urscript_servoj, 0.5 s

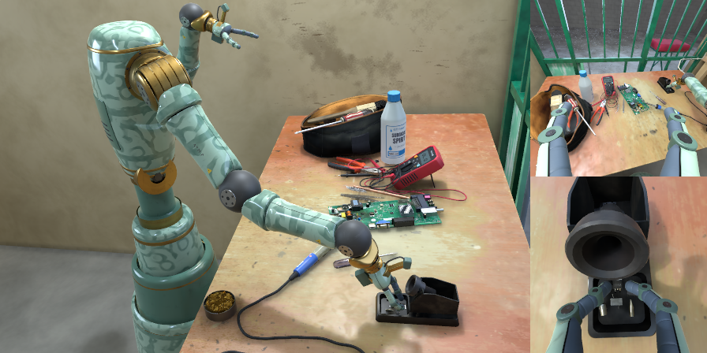R joints 13 36 57 51 22 -60 64, 255 -631 22, 37 -34 -87, -67 -74 0, 12, tips 0 -12 97, 0 11 97. L joints 47 27 -19 142 -116 83 -73, 338 12 396, 48 -79 -37, -85 -52 2, 83, tips 0 50 96, 0 -49 97. Torso joints 404. Camera -266 -1132 734, 40 76 -50, 85 -52 -11
servoj([0.2346, 0.6318, 1.0015, 0.8949, 0.3893, -1.0440, 1.1226]) # right
rq_move(218) # right
set_thumb([0.000, -0.012, 0.097]) # right
set_index([0.000, 0.011, 0.097]) # right
servoj([0.8210, 0.4688, -0.3308, 2.4723, -2.0176, 1.4535, -1.2756]) # left
rq_move(0) # left
set_thumb([0.000, 0.050, 0.096]) # left
set_index([0.000, -0.049, 0.097]) # left
set_torso([0.404])

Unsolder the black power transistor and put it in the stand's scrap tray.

servoj([0.1582, 0.5881, 1.0440, 1.1814, 0.3855, -1.2500, 1.1975]) # right
rq_move(217) # right
set_index([0.000, 0.012, 0.097]) # right
